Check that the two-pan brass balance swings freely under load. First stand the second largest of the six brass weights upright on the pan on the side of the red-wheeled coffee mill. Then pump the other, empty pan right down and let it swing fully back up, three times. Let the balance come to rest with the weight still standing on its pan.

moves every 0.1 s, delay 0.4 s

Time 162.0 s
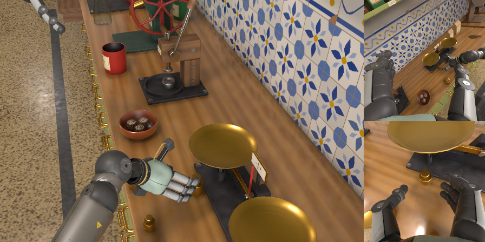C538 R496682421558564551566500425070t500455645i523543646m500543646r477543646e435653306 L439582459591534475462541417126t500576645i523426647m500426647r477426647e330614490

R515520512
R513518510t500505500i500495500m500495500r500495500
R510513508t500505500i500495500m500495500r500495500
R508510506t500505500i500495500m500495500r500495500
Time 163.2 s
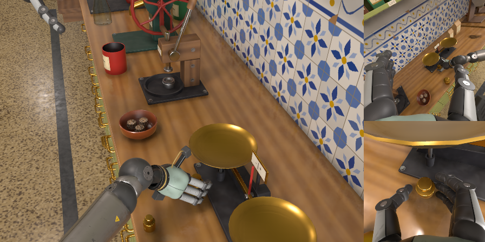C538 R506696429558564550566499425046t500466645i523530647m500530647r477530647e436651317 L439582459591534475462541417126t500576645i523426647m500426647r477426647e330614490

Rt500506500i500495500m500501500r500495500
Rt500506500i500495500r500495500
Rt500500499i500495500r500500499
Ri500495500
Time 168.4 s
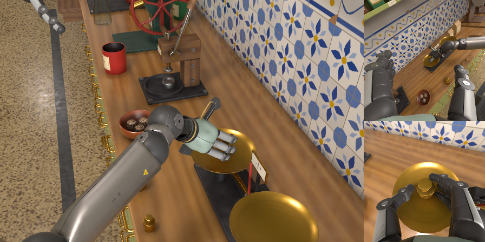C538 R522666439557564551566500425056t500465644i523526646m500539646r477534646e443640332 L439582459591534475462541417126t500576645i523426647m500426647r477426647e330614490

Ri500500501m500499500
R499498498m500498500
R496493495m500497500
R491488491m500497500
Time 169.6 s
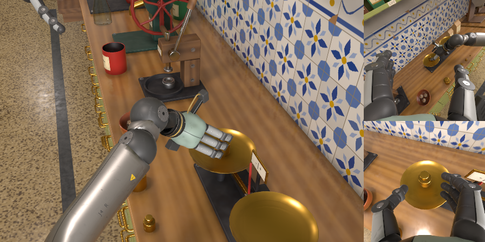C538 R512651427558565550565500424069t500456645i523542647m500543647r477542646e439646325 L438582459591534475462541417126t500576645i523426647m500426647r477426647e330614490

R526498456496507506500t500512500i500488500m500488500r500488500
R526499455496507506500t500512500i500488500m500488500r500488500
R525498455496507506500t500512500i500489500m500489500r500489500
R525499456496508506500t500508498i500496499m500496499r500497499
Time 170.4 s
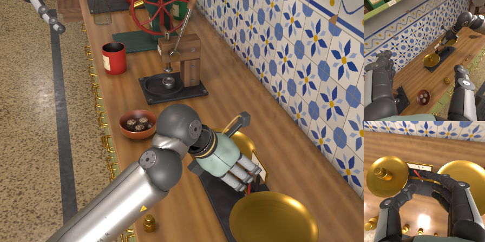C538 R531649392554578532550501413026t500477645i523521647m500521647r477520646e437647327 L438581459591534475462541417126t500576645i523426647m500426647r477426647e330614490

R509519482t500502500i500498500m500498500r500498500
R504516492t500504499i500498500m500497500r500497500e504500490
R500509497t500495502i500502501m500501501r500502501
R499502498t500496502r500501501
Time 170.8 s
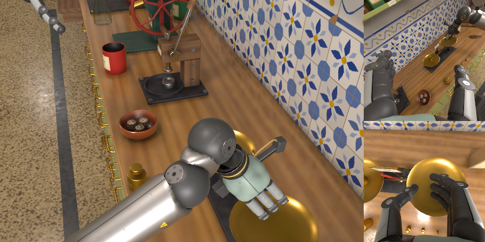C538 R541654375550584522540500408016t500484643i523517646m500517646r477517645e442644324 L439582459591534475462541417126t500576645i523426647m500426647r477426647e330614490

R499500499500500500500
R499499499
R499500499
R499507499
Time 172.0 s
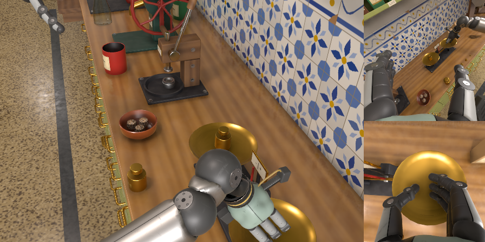C538 R542669374550584522540500408019t500480645i523518646m500517646r477517646e441647317 L438582459591534475462541417126t500576645i523426647m500426647r477426647e330614490

Rr500503502
R499507499
R498501499
R498492499r500504503
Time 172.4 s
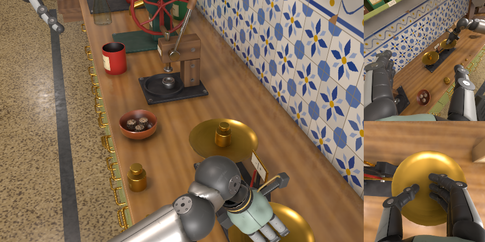C538 R542669374550584522540499408019t500480645i523518646m500517646r477517645e441647317 L438581459591534475462541417126t500576645i523426647m500426647r477426647e330614490

R499482499
R499474499
R498475499
R499481498
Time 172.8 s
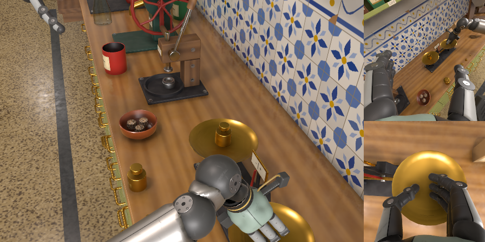C538 R542668374550584521540500408019t500480645i523518646m500517646r477518646e441647318 L439582460591534475462541417126t500576645i523426647m500426647r477426647e330614490

R499490499r500501500
R500496499r500499499
R499505498r500498499
R499513498
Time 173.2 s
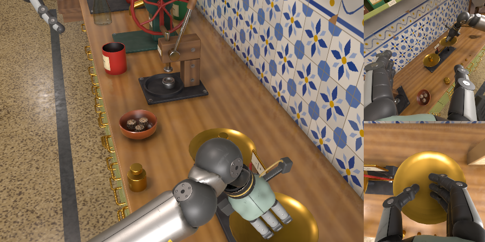C538 R542658374550584522540500408019t500480645i523518646m500517646r477520648e442645321 L438582459591534475462541417126t500576645i523426647m500426647r477426647e330614490

R499520498
R499524499
R499526499
R499522499
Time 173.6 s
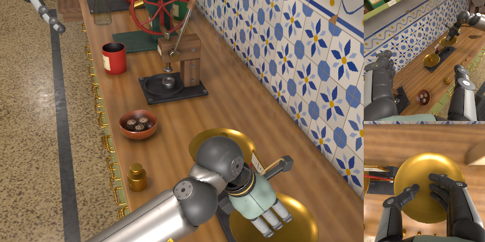C538 R542661374550584522540500408019t500480645i523518646m500517646r477518647e442646321 L438581459591534475462541417126t500576645i523426647m500426647r477426647e330614490

R499513499
R499505499
R499499500
R499491500
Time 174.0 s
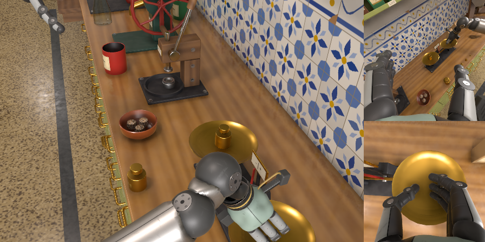C538 R542669374550584522540500408019t500480645i523518646m500517646r477517646e440648317 L438581459591534475462541417126t500576645i523426647m500426647r477426647e330614490

R499481499
R498476499r500501501
R498477499
R499482499
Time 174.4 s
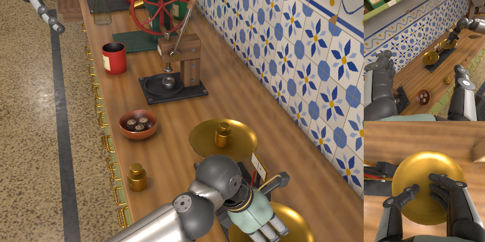C538 R542666374550584522540500408019t500480645i523518646m500517646r477518646e441647318 L439582460591534475462541417126t500576645i523426647m500426647r477426647e330614490

R499490499
R499496499r500500499
R499505499r500499499
R499513498
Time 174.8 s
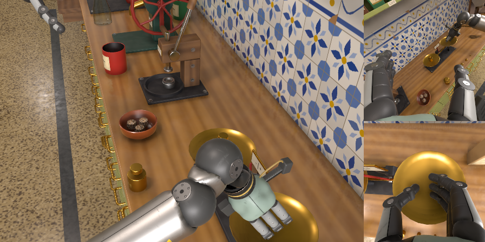C538 R542658374550584522540500408019t500480645i523518646m500517646r477519647e442645322 L438582460591534475462541417126t500576645i523426647m500426647r477426647e330614490

R499520498e501502489
R499524499e501502488
R499526499
R499522499
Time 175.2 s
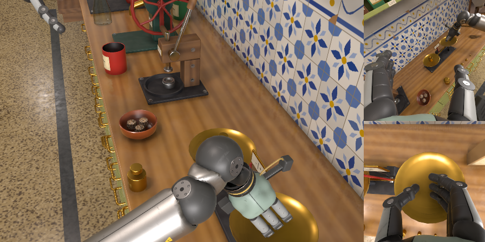C538 R542660374550584522540500408019t500480645i523518646m500517646r477518646e441646321 L439581459591534475462541417126t500576645i523426647m500426647r477426647e330614490

R499512499r500501501
hold
Rr500502502
R499505499
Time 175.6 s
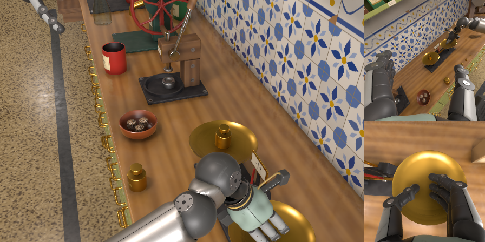C538 R542669374550584522540500408019t500480645i523518646m500517646r477517645e441647317 L438581459591534475462541417126t500576645i523426647m500426647r477426647e330614490

R499504499r500502502
R499498499r500502503
R499491499
R499484499r500503502
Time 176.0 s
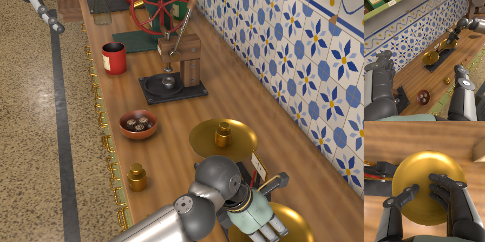C538 R542669374550584522540500408019t500480645i523518646m500517646r477517645e441647317 L438581459591534475462541417126t500576645i523426647m500426647r477426647e330614490

R499480499
R499480499
R500481499
R500489499
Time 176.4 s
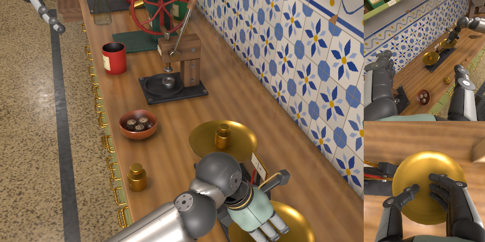C538 R542665374550584522540500408019t500480645i523518646m500517646r477517647e441646318 L439582460591534475462541417126t500576645i523426647m500426647r477426647e330614490

R499495499r500500499e497501505
Re494504505
Rr500498499
Rr500499499e497501504
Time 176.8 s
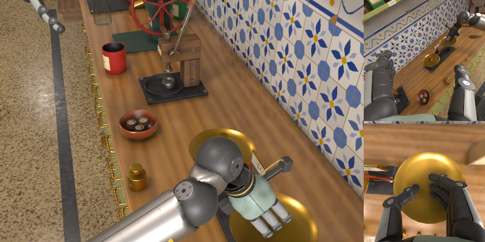C538 R542658374550584522540500408019t500480645i523518646m500517646r477520648e442645321 L439582460591534475462541417126t500576645i523426647m500426647r477426647e330614490

hold
Re498500505
R500498498i500501500m500501500
R497488498500498499500t500496500i500504500m500505500r500504500
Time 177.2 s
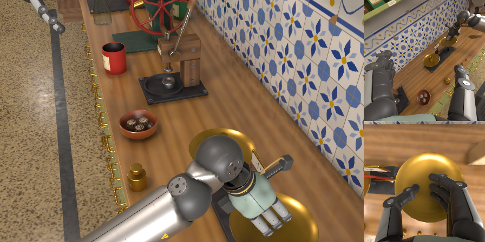C538 R542658374549584522540500409019t500480645i523518646m500517646r477518647e440646323 L438581459591534475462541417126t500576645i523426647m500426647r477426647e330614490

R495473495500497498500t500492500i500508500m500508500r500508500
R485464491501496498500t500489500i500511500m500511500r500511500
R473465486501495498500t500488500i500512500m500512500r500512500
R463472482501494498500t500488500i500512500m500512500r500512500
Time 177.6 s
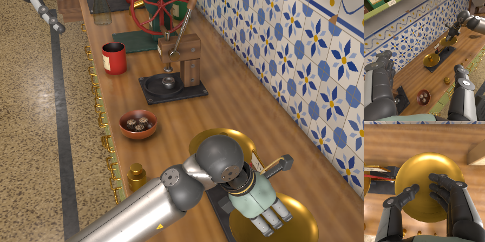C538 R542656374550584523541500409021t500480645i523519646m500519646r477518646e439646325 L439582460591534475462541417126t500576645i523426647m500426647r477426647e330614490

R457480479501494498500t500487500i500512500m500512500r500512500e478515498
R457485478501495499500t500487500i500512500m500512500r500512500e477515497
R461488480501495499500e479512499
R470491484501496499500m500505500
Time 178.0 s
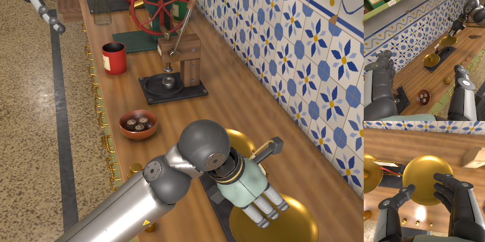C538 R532642369551582528548500412045t500468645i523531647m500531646r477531647e435649326 L439582459591534475462541417126t500576645i523426647m500426647r477426647e330614490

R479494489500497500500
R488497493
hold
hold
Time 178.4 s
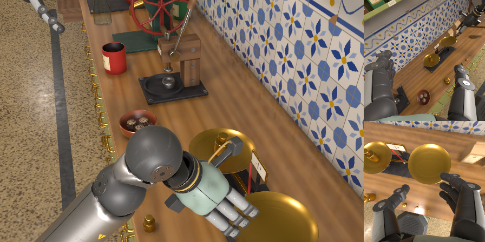C538 R515636361551580533554500416068t500457645i523542647m500542647r477542647e425655325 L438581459591534475462541417126t500576645i523426647m500426647r477426647e330614490

hold
hold
hold
hold
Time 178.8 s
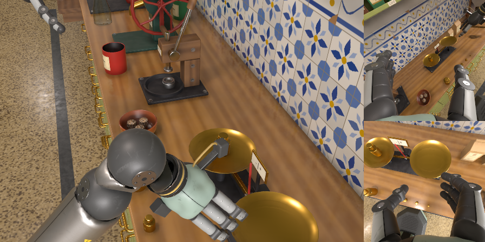C538 R513636360550580533555500417069t500456645i523543647m500543647r477543647e424655325 L439582460591534475462541417126t500576645i523426647m500426647r477426647e330614490

R499499499
hold
hold
hold
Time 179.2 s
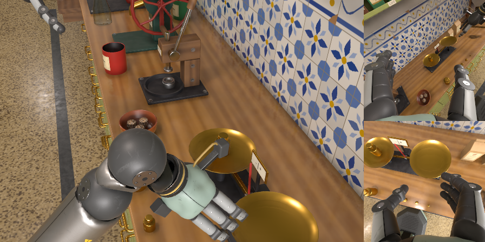C538 R512636360550580533555500417069t500456645i523543647m500543647r477543647e424655325 L438582459591534475462541417126t500576645i523426647m500426647r477426647e330614490

hold
hold
hold
hold
